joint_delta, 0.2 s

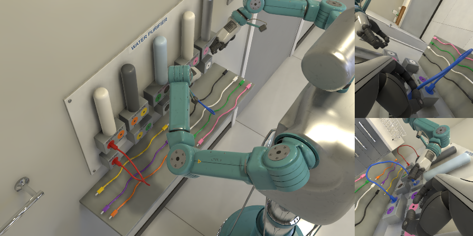R joints 61 53 -59 96 103 -55 -59, 499 -186 1178, 28 17 -94, 10 97 21, 7, tips 18 31 106, 18 63 108, 6 44 74. L joints 56 16 -54 86 62 -68 -43, 510 -6 1130, 33 0 -94, 0 100 0, 0, tips 18 -36 107, 19 -51 108, 7 -45 62. Torso joints 504. Base. Camera -47 781 2273, 35 -47 -81, -80 -61 0

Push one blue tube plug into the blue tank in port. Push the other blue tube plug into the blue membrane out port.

Rt500500500i500500500m500500500 L503503503499505497496500t500492496i502507495m500500500 B500500500
